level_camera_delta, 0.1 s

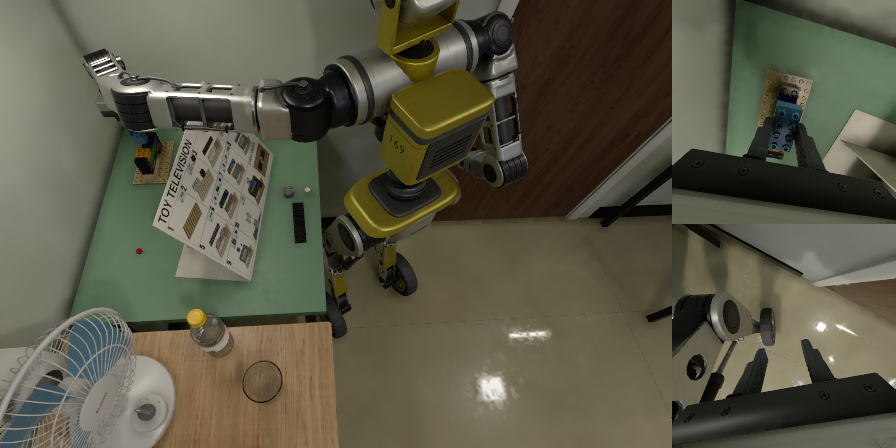R 366 1101 819, 0 100 0, 74 0 67, 48. L -510 797 759, 1 100 1, 100 -1 8, 30. Base. Camera 1677, 3 86 51, 100 -4 0

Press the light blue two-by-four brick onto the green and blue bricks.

L500507500500500500470 B500500500
